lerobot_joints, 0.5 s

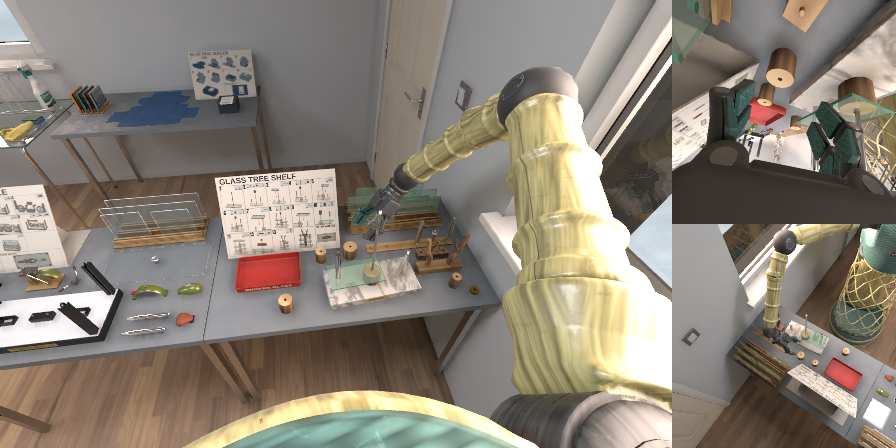R joints 106 39 15 75 10 -53 -126, 778 -410 127, -3 64 -77, -100 0 4, 78. Torso joints 810. Base. Head -23 45. Camera 125 -34 893, 65 -27 -71, -38 -92 0
{"j1.pos": 106.3, "j2.pos": 39.4, "j3.pos": 15.1, "j4.pos": 74.8, "j5.pos": 9.5, "j6.pos": -52.6, "j7.pos": -126.0, "grip.pos": 70, "t1.pos": 809.7, "forward.pos": 0.0, "left.pos": 0.0, "turn_left.pos": 0.0, "pan.pos": -22.6, "tilt.pos": 44.8}

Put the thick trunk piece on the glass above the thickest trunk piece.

{"j1.pos": 97.7, "j2.pos": 41.6, "j3.pos": 21.5, "j4.pos": 67.7, "j5.pos": 12.5, "j6.pos": -55.9, "j7.pos": -131.8, "grip.pos": 70, "t1.pos": 809.8, "forward.pos": -0.1, "left.pos": 0.0, "turn_left.pos": 0.0, "pan.pos": -22.5, "tilt.pos": 44.8}
